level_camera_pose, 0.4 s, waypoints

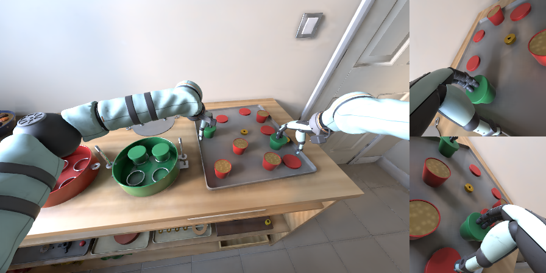R 282 357 341, 1 100 -3, -36 3 93, 69, tips 13 -1 104, 17 80 105, 3 80 104. L -3 357 412, -2 100 -3, -40 -3 -91, 70, tips 13 1 104, 18 -82 105, 3 -81 104. Base. Head 4 29. Camera 418, -1 68 73, 100 2 0
R571589335501600497464503593069t500500500i500500500m500500500 L499589353498600497460497409070t500500500i500500500m500500500 B500500500 E500500

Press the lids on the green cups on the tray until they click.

R571587337502600493464507593068t500499500i501499500m501499503 L500588355497600493460493409068t500501500i499504501m500502502 E500501
